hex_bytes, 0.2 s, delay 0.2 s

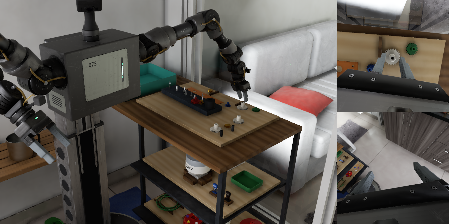R -312 576 936, 68 71 -18, -11 -15 -98, 110. L 418 864 1960, 29 94 18, 52 0 -85, 38. Base. Camera 943, 0 44 90, 100 0 0

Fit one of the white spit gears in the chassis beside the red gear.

8008008008008008000007CA8098A9800800800A88800800800
